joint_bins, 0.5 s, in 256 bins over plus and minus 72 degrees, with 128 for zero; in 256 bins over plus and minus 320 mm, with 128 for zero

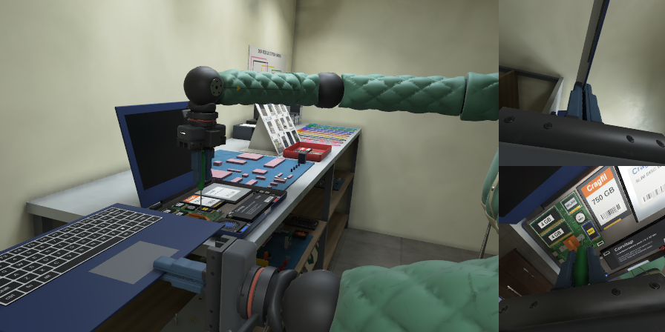R joints 89 3 -89 75 -92 91 -88, 808 236 106, 0 -1 -100, -33 -94 1, 17. L joints 61 98 -92 123 -56 -39 48, 653 613 88, 100 0 0, 0 0 100, 3. Torso joints 594. Base. Camera 392 999 343, 35 -91 -23, -93 -37 6

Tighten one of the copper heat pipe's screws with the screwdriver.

128 128 128 127 128 128 138 0 128 128 128 128 128 128 128 0 128 128 128 128
